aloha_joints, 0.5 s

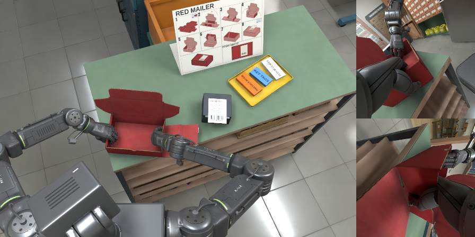R joints 53 51 -87 114 23 -37 -16, 494 -114 20, 67 -16 -73, 7 99 -15, 0, tips 12 33 104, 18 44 104, 4 41 105, -10 39 102, -23 39 91. L joints 70 44 -96 90 119 -49 -68, 459 104 33, -9 -10 -99, 8 99 -11, 4, tips 11 -33 102, 13 -49 104, 3 -50 104, -10 -53 101, -23 -52 92. Torso joints 805. Base. Camera -29 -146 1246, 44 -3 -90, -1 -100 2
[1.224, 0.774, -1.675, 1.576, 2.086, -0.862, -1.181, 0.05, 0.011, -0.033, 0.102, 0.013, -0.049, 0.104, 0.003, -0.050, 0.104, -0.010, -0.053, 0.101, -0.023, -0.052, 0.092, 0.926, 0.883, -1.524, 1.989, 0.397, -0.647, -0.284, 0.00, 0.012, 0.033, 0.104, 0.018, 0.044, 0.104, 0.004, 0.041, 0.105, -0.010, 0.039, 0.102, -0.023, 0.039, 0.091, 0.805, 0.000, 0.000, 0.000]

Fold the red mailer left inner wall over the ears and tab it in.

[1.215, 0.558, -1.693, 1.218, 2.231, -1.170, -1.141, 0.00, 0.013, -0.035, 0.102, 0.018, -0.046, 0.103, 0.003, -0.051, 0.104, -0.010, -0.053, 0.102, -0.023, -0.051, 0.091, 0.925, 0.878, -1.525, 1.980, 0.394, -0.644, -0.286, 0.00, 0.015, 0.070, 0.081, 0.016, 0.024, 0.094, 0.004, 0.029, 0.097, -0.009, 0.036, 0.100, -0.023, 0.039, 0.091, 0.806, 0.000, 0.000, 0.000]
